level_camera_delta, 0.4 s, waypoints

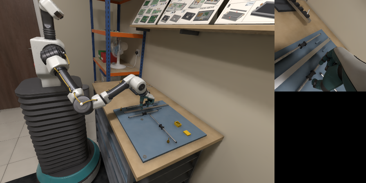R 94 463 757, 0 100 1, 72 0 69, 27, tips 15 18 125, 15 76 125, 6 44 74, -10 40 66, -21 39 59. Base. Camera 542, 4 42 91, 100 -9 0

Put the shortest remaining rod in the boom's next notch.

R501544498499500499499t500500500i500500500m500500500r500500500l500500500 B500500500
